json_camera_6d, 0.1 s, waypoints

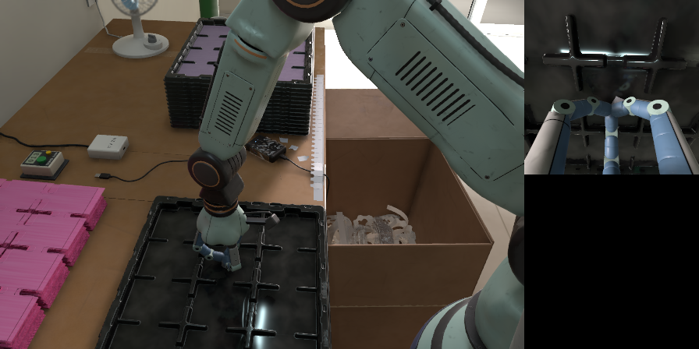R -72 169 852, 0 76 65, -55 54 -64, 0, tips 0 -8 132, 6 4 132, -8 5 132. Camera 1428, 0 -77 -64
{"arm": {"position": [-0.072, 0.169, 0.852], "rotation": [0.837, 0.355, -0.415, -0.547, 0.540, -0.640], "gripper": 0.000, "thumb": [0.000, -0.008, 0.132], "index": [0.006, 0.004, 0.132], "middle": [-0.008, 0.005, 0.132]}}

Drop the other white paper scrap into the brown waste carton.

{"arm": {"position": [-0.067, 0.142, 0.835], "rotation": [0.834, 0.358, -0.420, -0.552, 0.538, -0.637], "gripper": 0.000, "thumb": [0.000, -0.007, 0.131], "index": [0.005, 0.003, 0.131], "middle": [-0.006, 0.004, 0.131]}}
